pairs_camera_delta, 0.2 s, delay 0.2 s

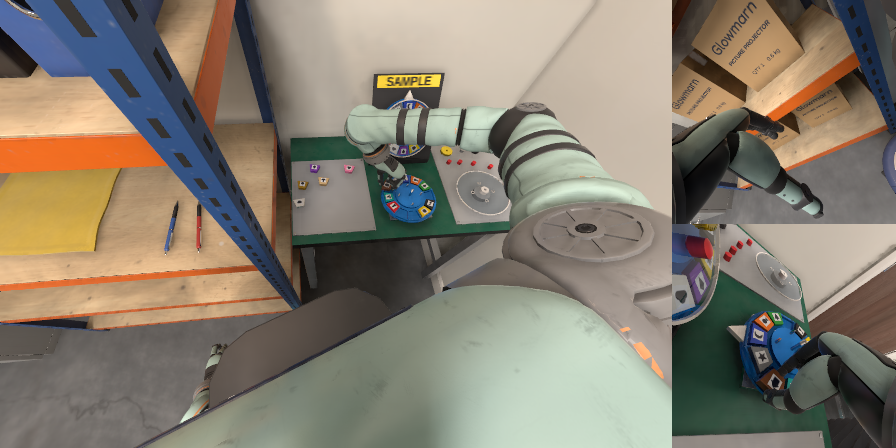R 145 -108 683, -4 44 89, 91 38 -15, 11, tips 13 22 105, 13 54 106, 6 37 53. L -313 404 704, -4 45 89, 42 82 -40, 81, tips 13 10 103, 18 -89 104, 3 -90 105. Base. Camera 903, 4 -45 -89

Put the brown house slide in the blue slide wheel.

R: position x=+0 y=+0 z=+0 rotation rx=+0.0 ry=+0.0 rz=+0.1 grip=-1 thumb thumb_x=+0 thumb_y=-1 thumb_z=+0 index index_x=+0 index_y=+1 index_z=+0 middle middle_x=+0 middle_y=+0 middle_z=+0 | L: position x=+0 y=+0 z=+0 thumb thumb_x=+0 thumb_y=+0 thumb_z=+0 middle middle_x=+0 middle_y=+0 middle_z=+0 | base forward=+0 left=+0 turn_left=+0.0
